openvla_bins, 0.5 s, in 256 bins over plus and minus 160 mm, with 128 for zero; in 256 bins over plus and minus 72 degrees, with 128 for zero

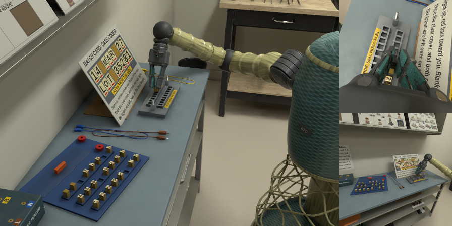R -60 -124 1844, -14 99 0, -97 -14 21, 15. Base. Camera 939, 1 -85 -52

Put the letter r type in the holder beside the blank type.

128 136 132 128 128 128 19 128 128 128
